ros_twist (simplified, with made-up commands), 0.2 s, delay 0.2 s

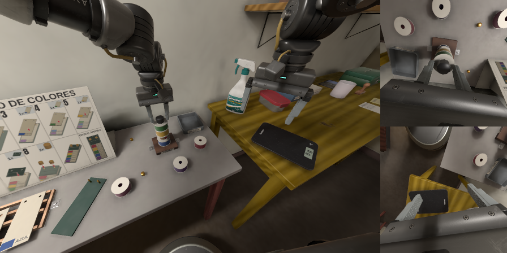R 401 -266 238, 0 0 -100, 66 75 0, 110. L 531 49 154, 0 0 -100, -19 98 0, 46. Base. Camera 134 -12 447, 74 -11 -66, -14 -99 0

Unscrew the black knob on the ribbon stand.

right_twist: {linear: {x: 0.000, y: 0.000, z: 0.000}, angular: {x: 0.00, y: 0.00, z: 0.00}}
right_gripper: {position: 0.110}
left_twist: {linear: {x: -0.004, y: 0.001, z: 0.003}, angular: {x: 0.00, y: 0.00, z: 0.00}}
left_gripper: {position: 0.018}
cmd_vel: {linear: {x: 0.000, y: 0.000}, angular: {z: 0.00}}
